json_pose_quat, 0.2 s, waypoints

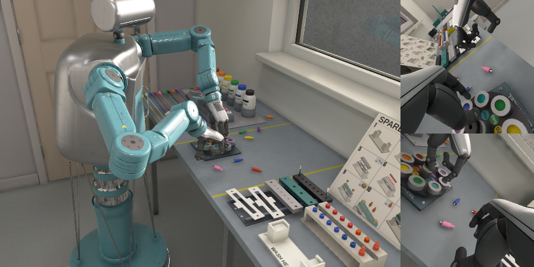R 409 -201 73, 0 0 -100, 91 42 0, 28, tips 17 17 106, 16 76 107, 6 44 74. L 441 -32 71, 0 0 -100, -53 85 0, 10, tips 17 -32 122, 15 -71 126, 7 -44 74. Base. Camera 362 -1305 725, 1 89 -45, 100 0 1
{"right": {"position": [0.409, -0.201, 0.073], "rotation": [0.000, -0.538, -0.843, 0.000], "gripper": 0.028, "thumb": [0.017, 0.017, 0.106], "index": [0.016, 0.076, 0.107], "middle": [0.006, 0.044, 0.074]}, "left": {"position": [0.441, -0.032, 0.071], "rotation": [0.001, -0.276, 0.961, 0.001], "gripper": 0.010, "thumb": [0.017, -0.032, 0.122], "index": [0.015, -0.071, 0.126], "middle": [0.007, -0.044, 0.074]}, "base": [0.000, 0.000, 0.000]}

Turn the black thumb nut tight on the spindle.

{"right": {"position": [0.410, -0.201, 0.073], "middle": [0.006, 0.043, 0.074]}, "left": {"position": [0.433, -0.020, 0.071], "rotation": [0.000, -0.277, 0.961, 0.000], "gripper": 0.017, "thumb": [0.020, -0.024, 0.124]}, "base": [0.000, 0.000, 0.001]}
